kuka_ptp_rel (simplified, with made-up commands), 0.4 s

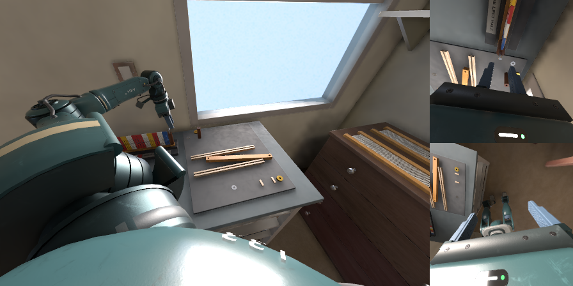R joints 149 30 -117 91 -41 98 -128, 390 -146 473, 0 0 -100, 0 -100 0, 110. L joints 122 102 -118 85 -90 87 -47, 321 620 159, 12 -8 -99, 51 86 0, 32. Torso joints 454. Base. Head 47 42. Camera 86 61 549, 51 54 -67, 73 -68 0

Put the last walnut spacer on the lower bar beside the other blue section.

R: PTP_REL {A1 0.08, A2 0.08, A3 0.02, A4 0.12, A5 0.02, A6 0.00, A7 0.05}
L: PTP_REL {A1 -8.19, A2 -20.46, A3 -5.50, A4 -13.16, A5 8.99, A6 -7.50, A7 3.95}
L: GRIP(35.6)
